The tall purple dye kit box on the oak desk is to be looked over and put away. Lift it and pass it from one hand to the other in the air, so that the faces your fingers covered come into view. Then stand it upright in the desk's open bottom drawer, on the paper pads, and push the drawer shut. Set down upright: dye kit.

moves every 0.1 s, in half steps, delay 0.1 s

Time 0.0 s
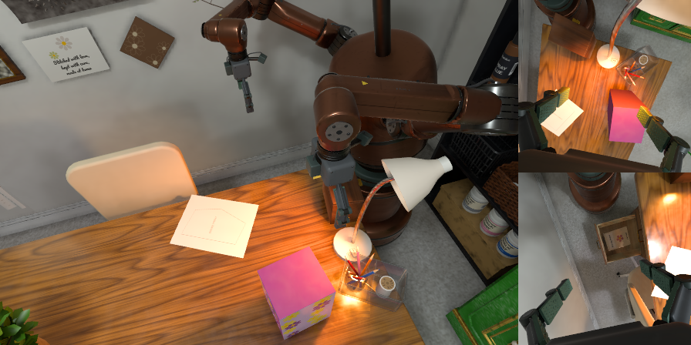C551 R465687492500600500523500403138e485636575 L522664358500600500523500403138e606620378

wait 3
R500502500e503494501 Le502490499
Re503488501 L500502500e503484498
Re506484501 Le506476499
Re504482502 Le507474496
Re507480503 Le508470497
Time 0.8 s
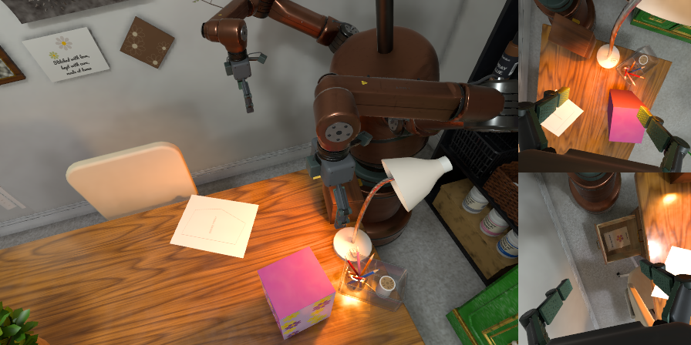C551 R465687492500600500523500403138e485634575 L522664358500600500523500403138e606618378

Re507476503 Le508466497
R501502502e508474502 Le508462497
Re508472502 Le510460496
Re507470500 Le508458497
Re507472500 Le507458496
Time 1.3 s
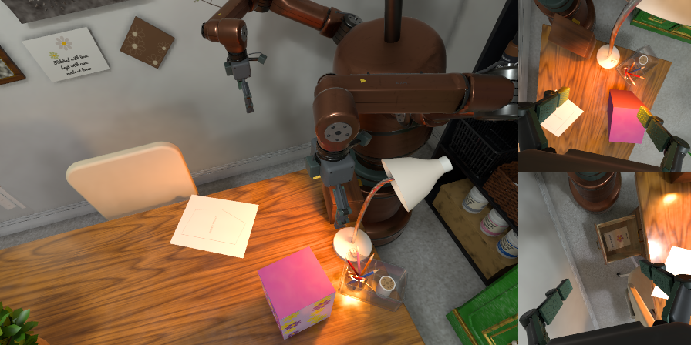C551 R465687492500600500523500403138e487629576 L522664358500600500523500403138e608610378

Re507470500 Le507456496
Re507470500 Le505454497
Re507470500 Le504454500
Re506472499 Le504456500
R500500500e506472499 Le503458498
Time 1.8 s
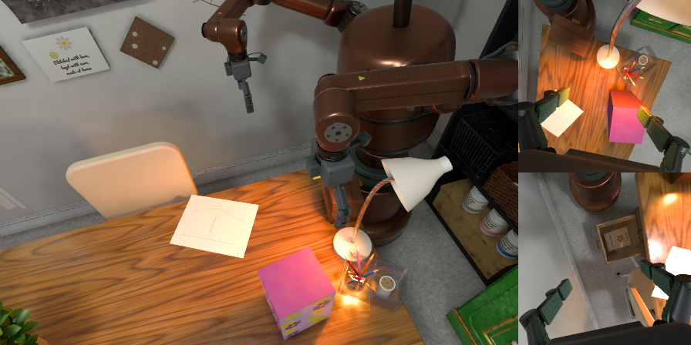C551 R465688492500600500523500403138e489622575 L522664358500600500523500403138e609600377

Re506472499 Le502456499
Re506472499 L501498502e502456499
R501498502e506472499 Le500454500
Re504474500 L501498502e500460500
R501498502e504480500 Le500468500
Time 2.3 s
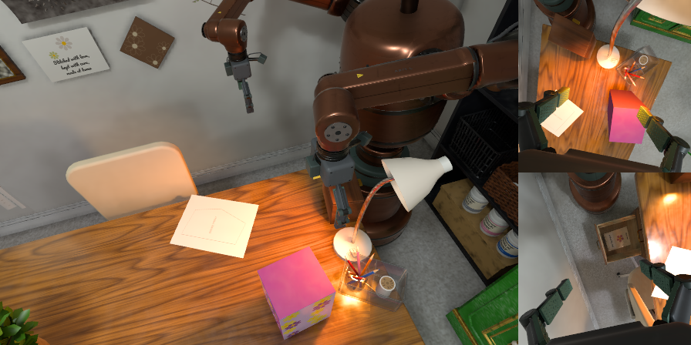C551 R465687492500600500523500403138e490615575 L522664358500600500523500403138e608590377

Re503484501 Le500476500
R500496500 L500496500
Re502490499 Le502488499
hold
hold
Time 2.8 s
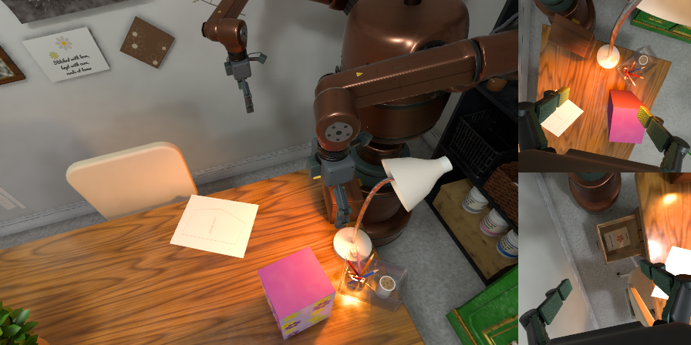C551 R465687492500600500523500403138e490612575 L522664358500600500523500403138e608584377

hold
hold
hold
hold
L494506487503498501500e495512489
L485514472504494502500e487524480
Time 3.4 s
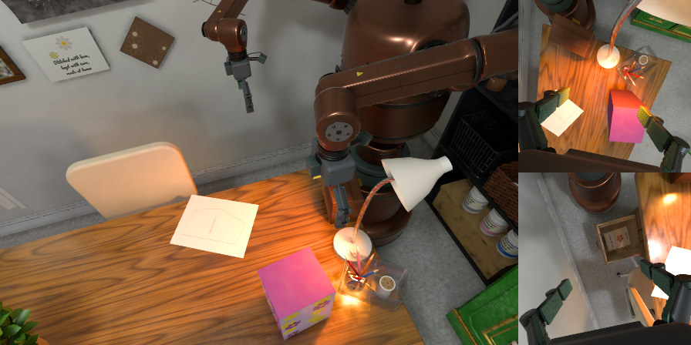C551 R465687492500600500523500403138e490612575 L522664358500600500523500403138e608584377

R500500500 L476524449508490505500
L470532436510488505500
L466538422510486508500
L463544417505486511500e454532486
L466550415497486514500e475540478
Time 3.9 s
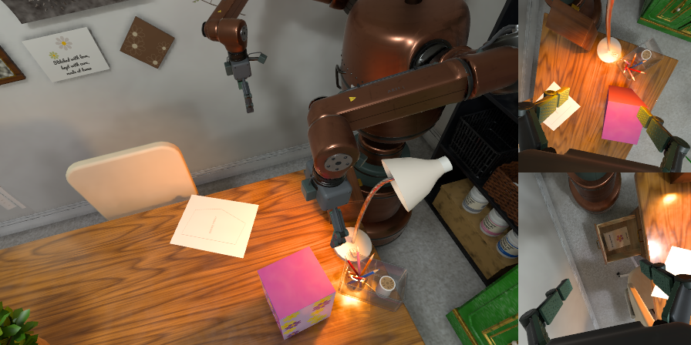C551 R465687492500600500523500403138e490611575 L516669347497600506530507405138e601589374

L472554416489488516500
L477552425483490518500
L483546438480492517500
L487536452481494514500
L491528466486496511500
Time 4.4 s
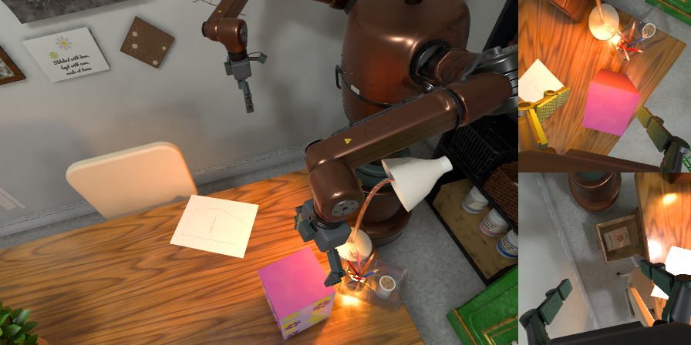C551 R465687492500600500523500403138e490612575 L510681330486599499538504407138e597596371

L495516480491498508500
hold
hold
hold
L500498500
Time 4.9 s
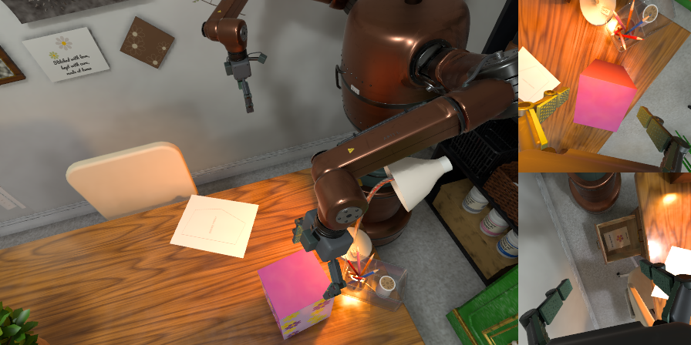C551 R465687492500600500523500403138e490612575 L509685325481598492539500408138e598597370

L500502500
L496516498
L492536495
L489558493
L486572492
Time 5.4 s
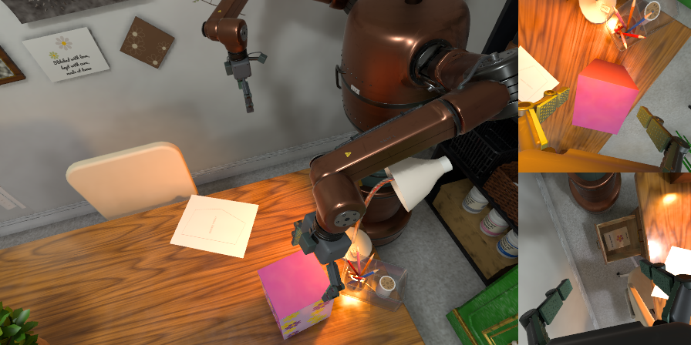C551 R465687492500600500523500403138e490612575 L508689325481598492539500408138e597597370

L487574494
L488566496
L491548496
L494532499
L497514499
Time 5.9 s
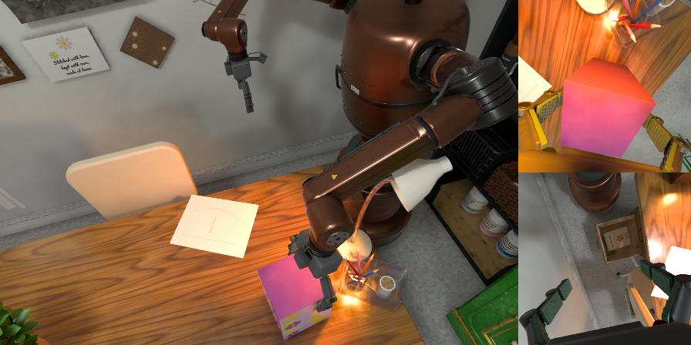C551 R465687492500600500523500403138e490612575 L505703323482598492539500408138e588602370

hold
hold
L500500500500500500487
hold
hold
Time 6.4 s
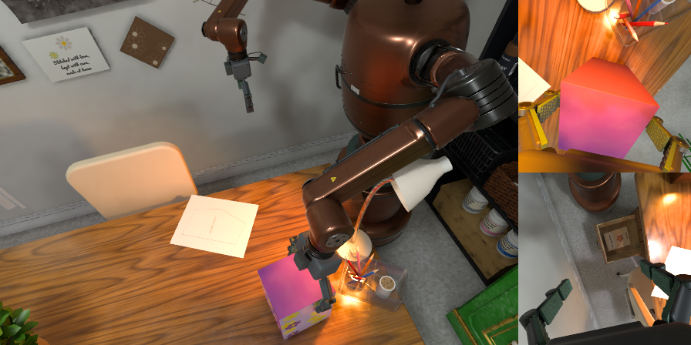C551 R465687492500600500523500403138e490612575 L505705323481598492539500408135e587602370

hold
hold
hold
L501498502500500500495
hold
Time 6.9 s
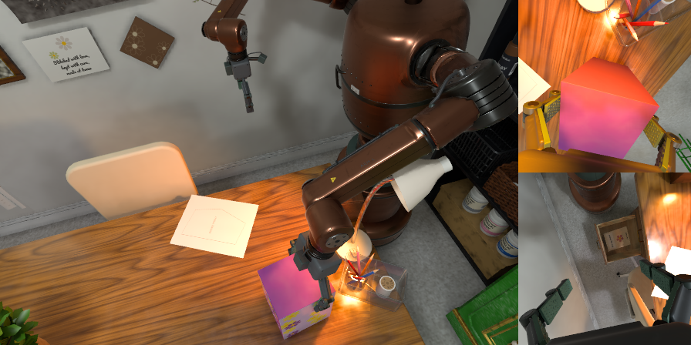C551 R465687492500600500523500403138e490612575 L505705323481598492539500408128e587602370

hold
hold
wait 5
R504496488500506496500 L501478502
R509490473497512492500 L501456502
R517484455496518486500 L497426511498504501500
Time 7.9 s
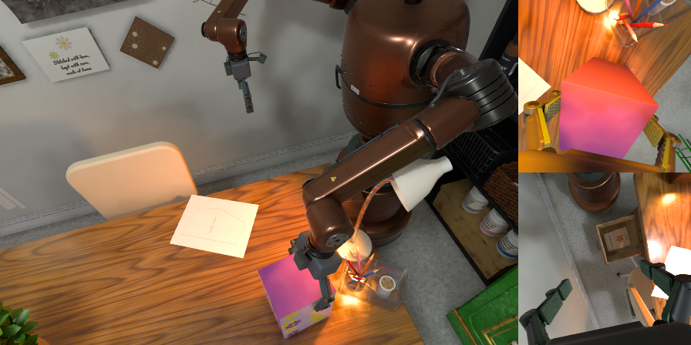C551 R466687491502600500521499402138e490612574 L505703323482598493539500408127e588602370

R519480443497524483500 L497412525498508501500
R523478431495530480500 L490424560498520501500
R525474423495534477500 L484446592500532500500
R526474420492534476500 L479468619502540499500
R527472418494534475500 L479476626501544502500e520478509
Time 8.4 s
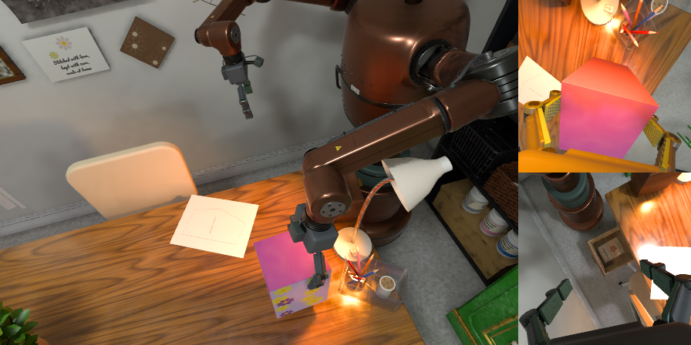C551 R470682476516599495500495400138e489614563 L503689335481598494526499403127e594597371

R528472419492534476500 L481480629501544502500e515480509
R527472418492536476500 L484482630501544502500
R527474418492536476500 L487484628502544499500
R527474418492536476500 L488484629503544501500
R527474418491534475500 L493486629503544501500
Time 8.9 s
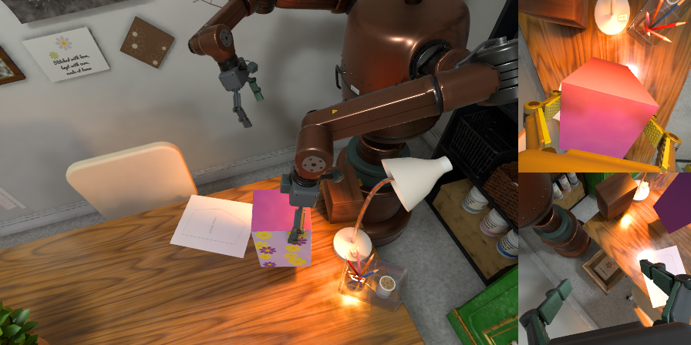C551 R476676457531594484471493404138e489618550 L499685363480598501492499400127e597592373

R526472420492534476500e507514454 L497488631501544502500
R526472420494534475500e511510453 L501490631500544500500
R524472421492534476500e509510461 L501492631500544500500
R522476430494530478500e509518469 L503494627503542501500
R518480442494526483500e504516476 L506496623503540501500e483500506
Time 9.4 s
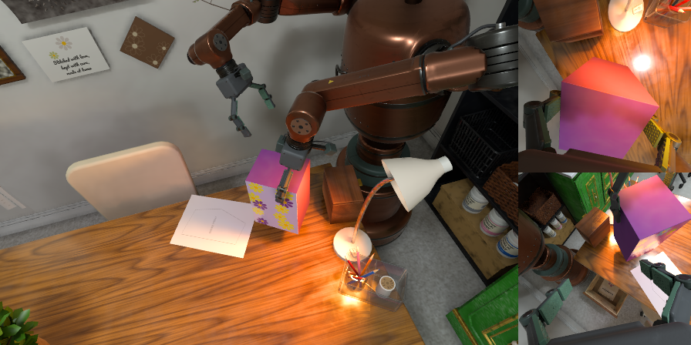C551 R481670439542585470446497416138e491621538 L499684392482598507459499409127e595588376

R516484453496520486500 L506494609503536501500e483502503
R511486465496516490500 L507494595502530499500e480500505
R508492479 L505494572503524501500e483504503
L503496555501518502500e489510497
L501496532501510502500e496512493
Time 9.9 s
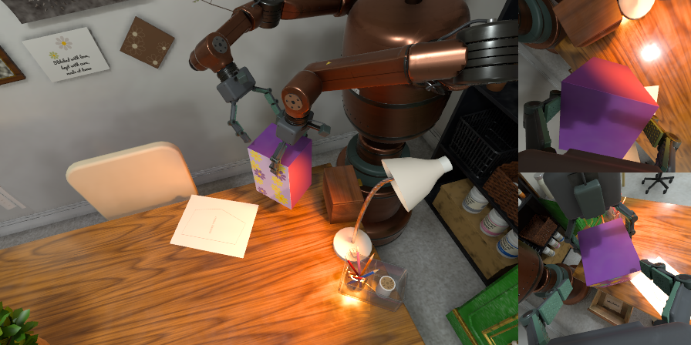C551 R484667430545581462436500423138e492624533 L500683414485598512438500422127e590587379

hold
hold
R501500502
hold
R503502501
R509514495499502498500
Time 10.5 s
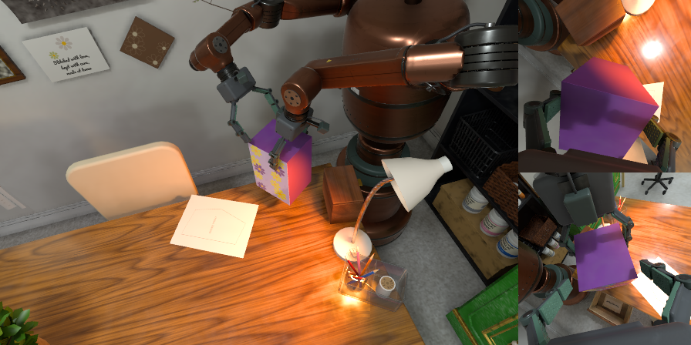C551 R484667430545581462436500423138e492624533 L500683417485598513435500424127e589589378

R519528488
R528548480
R535558473498500501500
R534560472
R532552476
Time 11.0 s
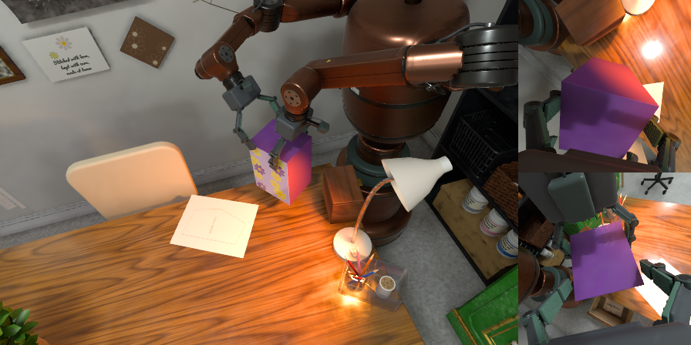C551 R488675427545580461435500424138e492628533 L500683416485598513435500424127e589589378

R523538484
R517526489
hold
hold
R502500499
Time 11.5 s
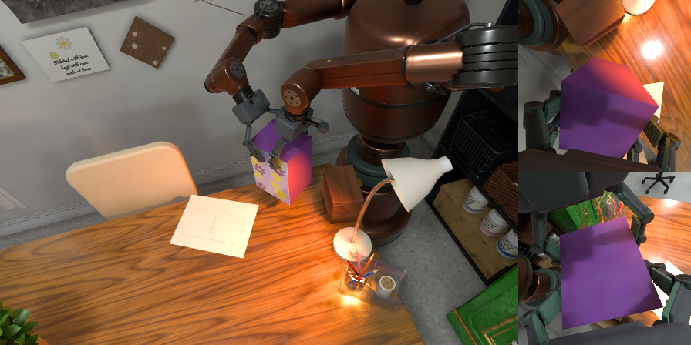C551 R493683423545580461435500424138e492632531 L500683416485598513435500424127e589589378

R500500500500500500488
hold
R501498502
hold
hold
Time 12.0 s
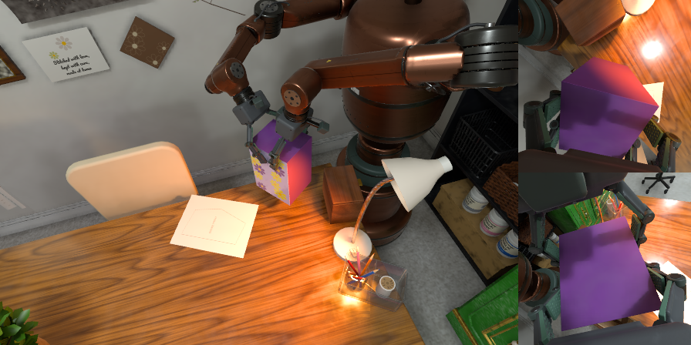C551 R493683423545580461435500424127e492632531 L500683416485598513435500424127e589589378

R501498502500500500497
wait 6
R503496501
hold
hold
L501500502500500500512
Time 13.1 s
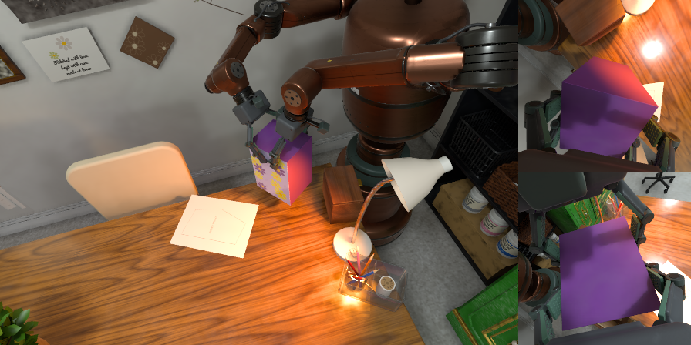C551 R493683423545580461435500424126e492632531 L500683416485598513435500424126e590589378

hold
hold
hold
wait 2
L502490499
L505470497
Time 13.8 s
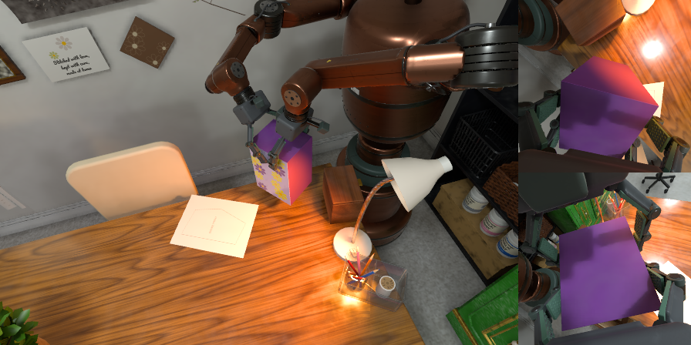C551 R493683423545581461435500424127e492632531 L500683417485598513435500424138e589589378

R501496502499500498493 L510442494
L515418491
L519398488498500501500
L525384487494498501500
R493500511500502500500 L530376488486498504500
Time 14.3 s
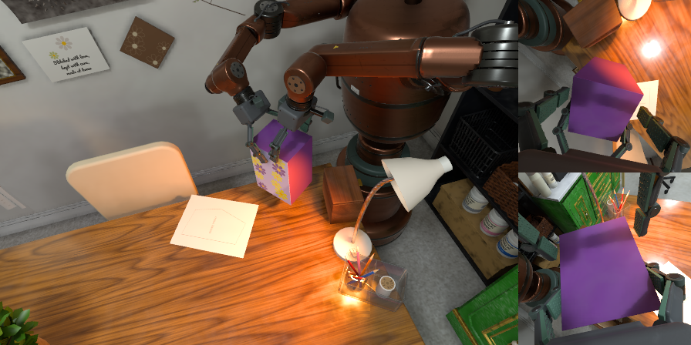C551 R493683423546580461435500424126e492632531 L502670415484598513435500424138e596588377

R484504527500506500500 L539374490478496506500
R468510548500512500500 L542374493474494507500
R458516566500516500500 L544374492472494508500e539482509
R444520581500520500500 L544374492472494508500
R436522591500522500500e479498607 L544374492470494509500
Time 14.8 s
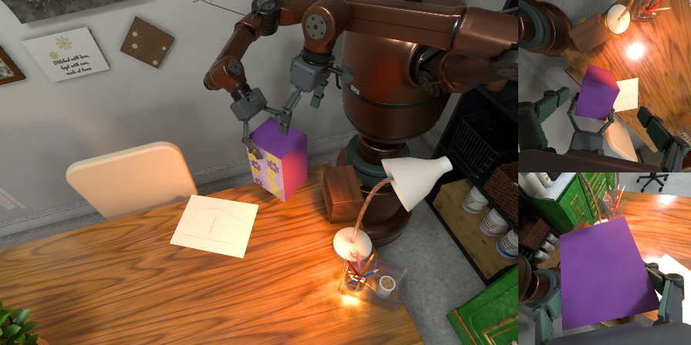C551 R489685429543580458430500428125e489633539 L510642412478598498438485423138e606584377

R432524599500526500500 L546374490470492509500
R432524603500526500500 L544374492470492509500
R430526604502526499500 L543374490472494508500
R429528602502524499500 L543376490472494508500
R430532600502524499500 L540386489474494507500
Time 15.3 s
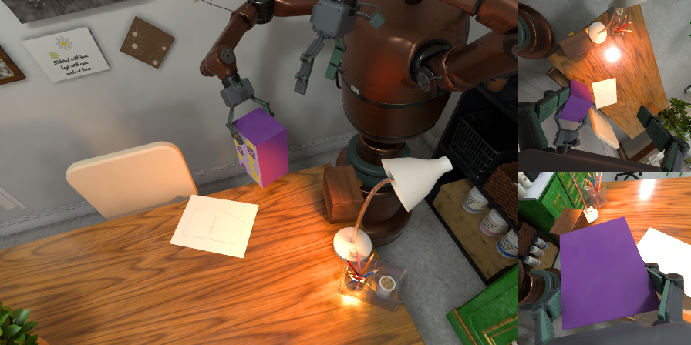C551 R474691451533580451418499443125e486633564 L520615410471593477444464425138e613579382

R435540597500524500500 L535400492475494506500e509474530
R444560584500522500500 L530418495480494505500
R457582564500516500500e505534551 L523436495484496505500
R474594537502510499500 L514458496488496503500
R485590518 L508478497
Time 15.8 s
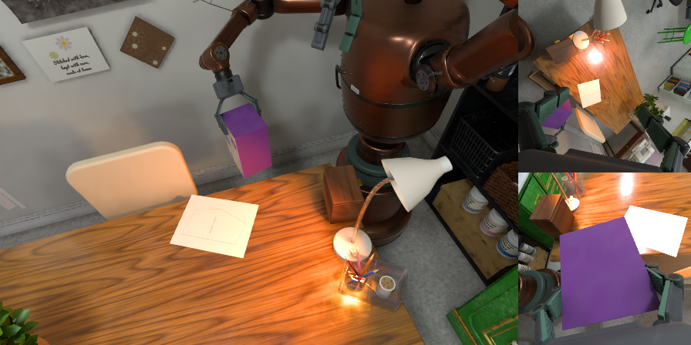C551 R460703471524580446409499458125e487639582 L527593408467586461449449430138e616574387

R495576508
R499560506 L503498501500500500500
R498538504
R499518503
hold
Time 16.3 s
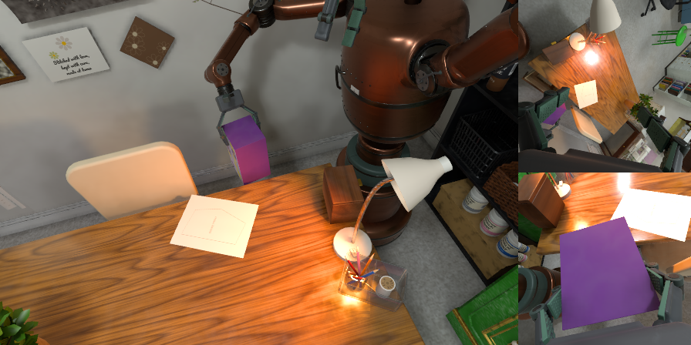C551 R458720474524581446408500460125e487648582 L528591408467585458450447431138e616573389

hold
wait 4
R500496500
hold
R499496498
hold
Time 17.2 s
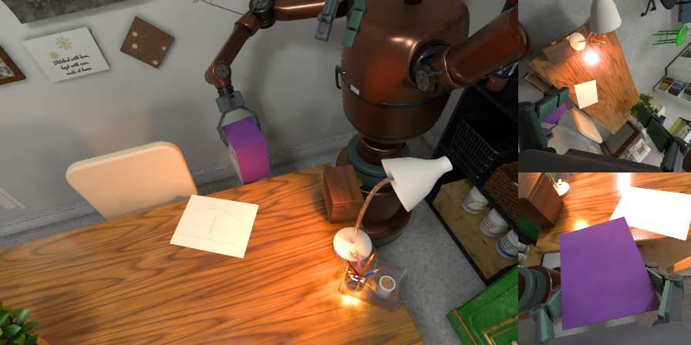C551 R458720474523581446408500460125e487648582 L528591407467585458450447431138e616573389

R500496500
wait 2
R501504502 L500506500
R501516502e500532507 L498516501e508508509
R500532500e496556509 L497532499e511520514
R500546500e493574511 L497544499e509536515
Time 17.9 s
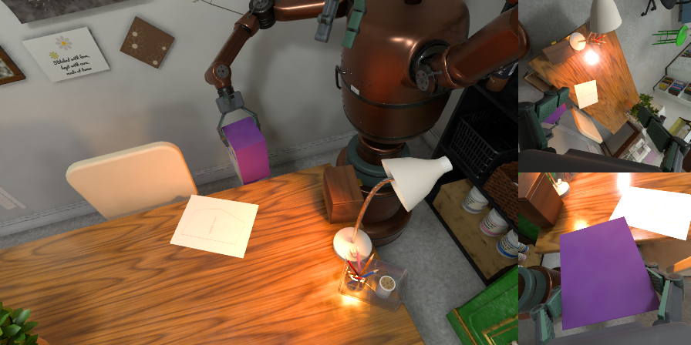C551 R458721474523581446408500460125e487649582 L528592407467585458450447431138e617573389

R500556500499502498500e490578511 L497556499e506546506
R500560500e492580510 L500562500499500498500e503550501
R503556501e491574508 L502558499e500550500
R501554502e491570508 L500556500e499550498
R500548500e488562507 L498550501e497550499
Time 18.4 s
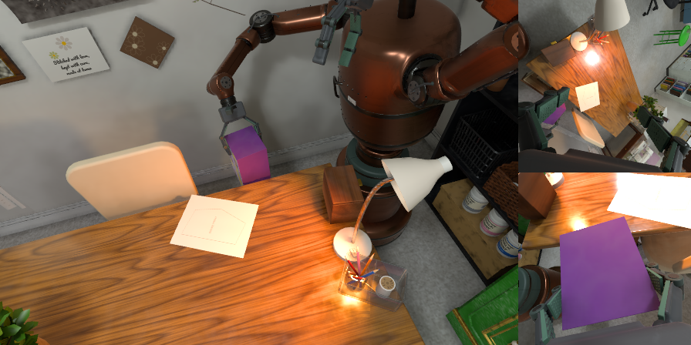C551 R458734474523581446408500461125e485666584 L528604407468585458450447432138e618583390

R498548501e488562507 L500550500e496552498
R500548500e488562507 L500548500e493552497
R501548502e488562507 L501550502e494554494
R503546501e488560507 L501548502e492552495
R501544502e488560507 L501548502e494552494
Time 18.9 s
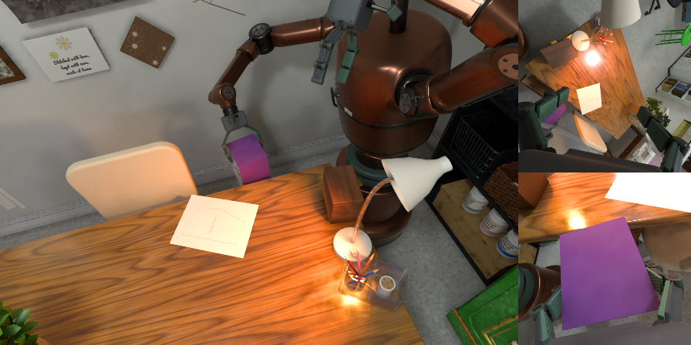C551 R458746474523581446408500461125e483681586 L527616407468585458450447432138e617595389

R500544500e488560507 L502546499e494552494
R498544501e488560507 L502546499e492552495
R500544500e486562508 L503546501e492554495
R501546502e486564508 L503548501e492554495
R503544501e486564508 L504546502e494554494
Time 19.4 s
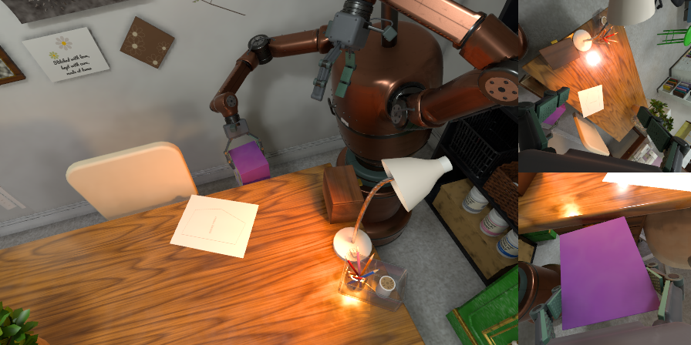C551 R458757474523581446408500461125e480694587 L527627407468585458450447432138e616607388

R503542501e486562508 L503544501e495552496
R500532500e486560508 L506538501500500500500e496550500
R500522500e486552508 L507528503e498544504
Re491536505 L507512503e503526505
L506502501e504508507
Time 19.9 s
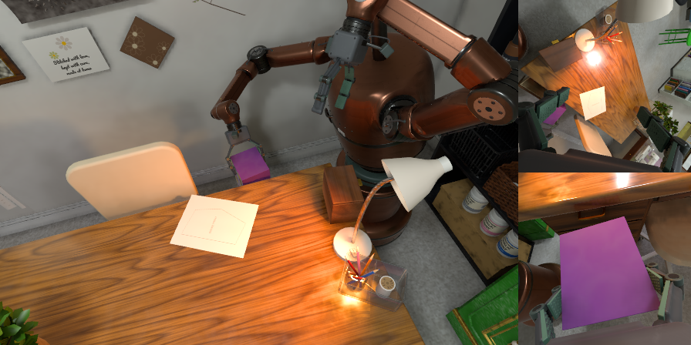C551 R458766474523581446408500461125e477708589 L528636407467585458450447432138e615619387

hold
L503500501500500500500
R501502502
hold
R501498502498500501500
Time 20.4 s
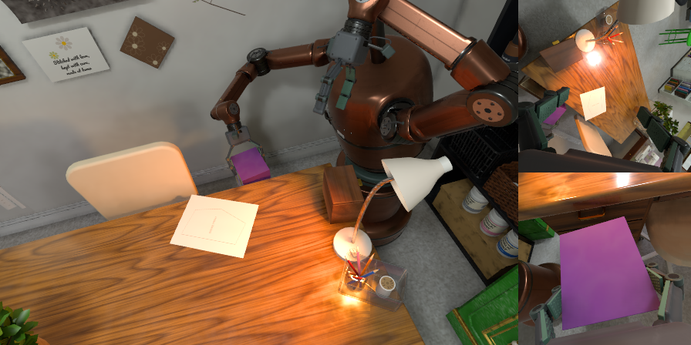C551 R458766474523581446408500461125e476710589 L528636407467585458450447432138e615620388

R506512499
R511532495
R521558492
R527578490
R533596489
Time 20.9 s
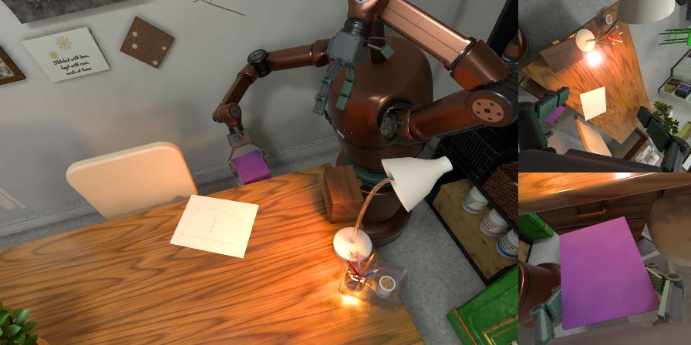C551 R459771473523581445408499461125e477712589 L528636407467585458450447432138e615620388

R534608486
R534614486
R529618487
R526620489
R520620487
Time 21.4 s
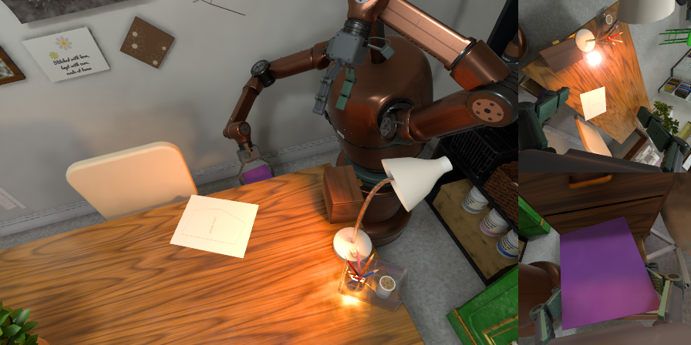C551 R467796470523581445408500461125e480726586 L528636407467585458450447432138e615620388

R515622491501500502500
R508622490
R505624492
R502622492
R502620492
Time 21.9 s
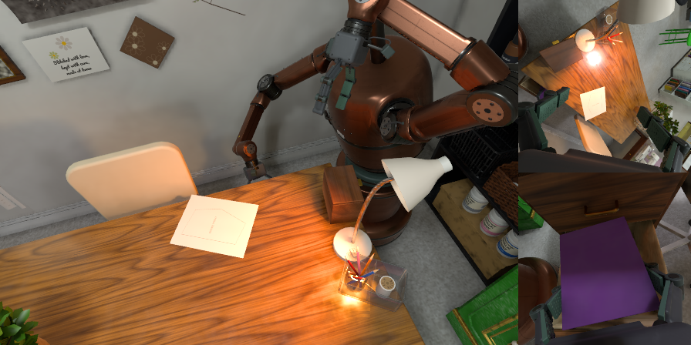C551 R470824467523581446408499460125e487742578 L528636407467585458450447432138e615620388

R502614492
R503600493
R501584494
R499566498
R499552498
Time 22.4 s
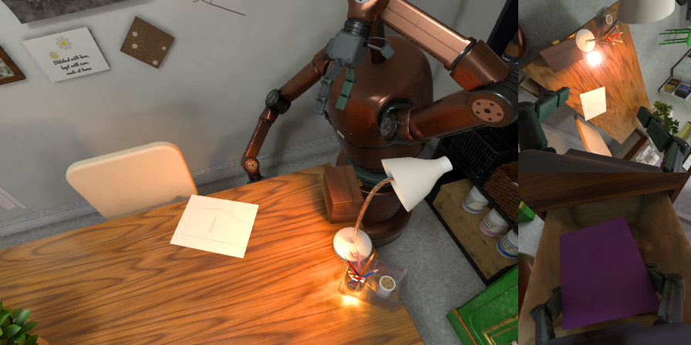C551 R470849465523581446408499460125e496755567 L528636407467585458450447432138e615620388

R500540500
R500528500
R500520500
R500514500
R500508500
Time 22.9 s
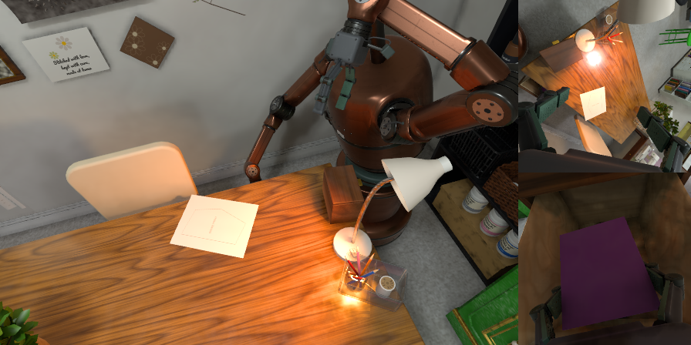C551 R470858465523581446408499460125e500759560 L528636407467585458450447432138e615620388

hold
hold
hold
L501500502
R501502502498500501512
hold
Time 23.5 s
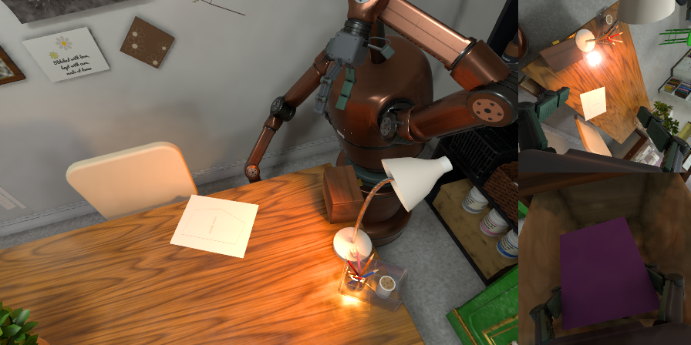C551 R470859465523581446408500461125e500760559 L528637407467585458450447432138e615620388

hold
R500500500
hold
hold
R499494503
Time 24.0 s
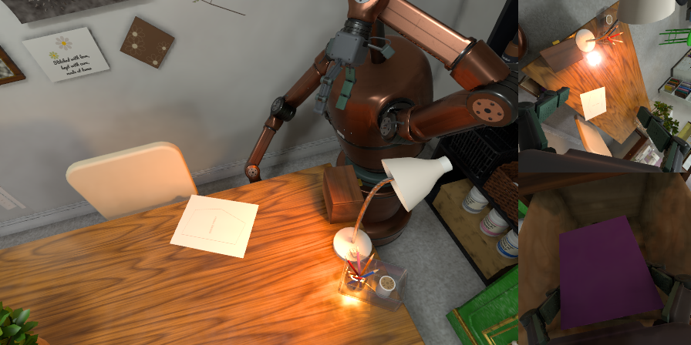C551 R470859465523581445408499461137e501760560 L528637408467585458450447432138e615620388

R494478513
R488460526
R480440540
R479430553
R472428569
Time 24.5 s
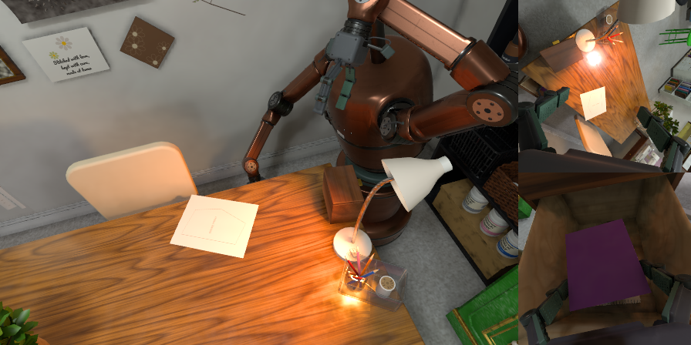C551 R468852470522581445408498461137e498757567 L528637408467585458450447432138e615620388

R468436585
R462450599
R460464607
R460470610
R458474611
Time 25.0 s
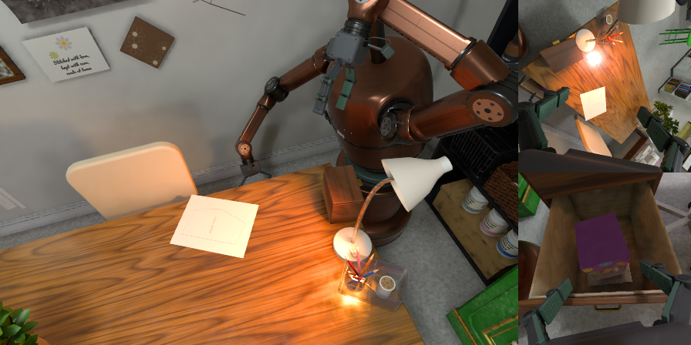C551 R460840490522581445408498461137e494749586 L528637408467585458450447432138e615620388

R458476611
R462498601
R471538574
R482572544
R495588515
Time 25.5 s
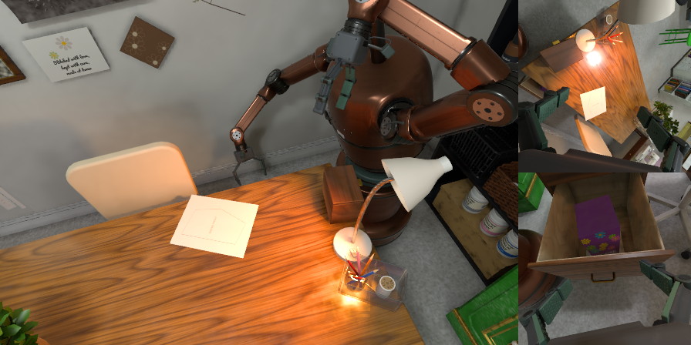C551 R452840512523580445408499461137e497746598 L528636408467585458450447432138e615619388

R498580501
R501564494
R502546496
R501526497
hold
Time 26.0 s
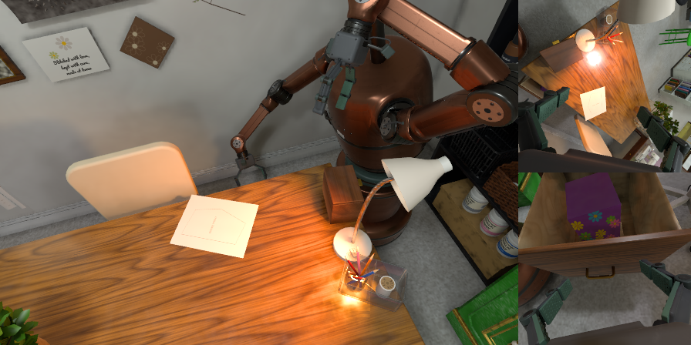C551 R452855513523580445408499460137e499755587 L528637408467585458450447432138e615620388

hold
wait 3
R500500500
hold
R500502500
hold
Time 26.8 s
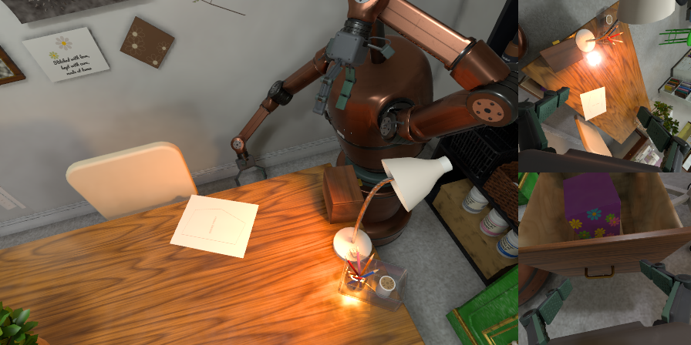C551 R452856513523581445408499461137e499755586 L528637408467585458450447432138e615620388

hold
hold
R507498484497504499500
R514498466494510499500
R524500440492514498500
R531500424492518498500
